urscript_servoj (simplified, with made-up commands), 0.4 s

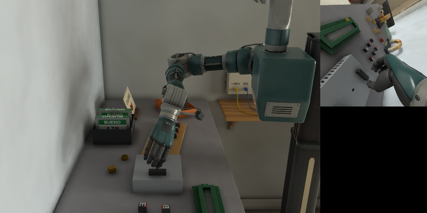R joints 81 16 -94 111 57 -50 -1, 425 190 110, 37 5 -93, -13 99 0, 34, tips 15 22 124, 21 71 126, 4 71 125, -13 72 121, -28 74 110. Torso joints 653. Base. Camera 273 1168 690, 13 -92 -37, -99 -14 -1
servoj([1.4119, 0.2767, -1.6479, 1.9344, 1.0026, -0.8651, -0.0119])
rq_move(163)
set_thumb([0.015, 0.022, 0.124])
set_index([0.021, 0.071, 0.126])
set_middle([0.004, 0.071, 0.125])
set_ring([-0.013, 0.072, 0.121])
set_little([-0.028, 0.074, 0.110])
set_torso([0.653])
set_base([0.000, 0.000, 0.0000])

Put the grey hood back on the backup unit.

servoj([1.3614, 0.2872, -1.6790, 1.9143, 0.9534, -0.8224, -0.0393])
rq_move(185)
set_thumb([0.015, 0.029, 0.123])
set_index([0.021, 0.067, 0.125])
set_middle([0.004, 0.068, 0.125])
set_ring([-0.013, 0.069, 0.121])
set_little([-0.028, 0.071, 0.110])
set_base([0.000, 0.000, 0.0002])
